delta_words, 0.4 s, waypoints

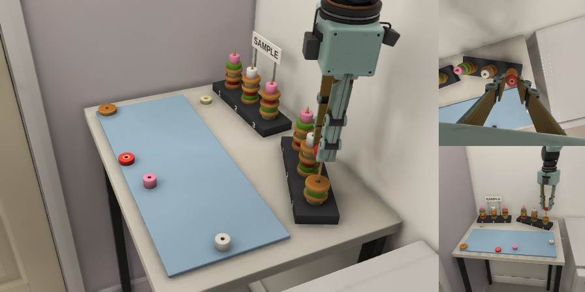R 203 494 704, 0 100 0, 0 0 -100, 35. Camera 659, 1 58 81, 100 -2 0

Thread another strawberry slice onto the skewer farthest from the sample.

R down 14 open 7
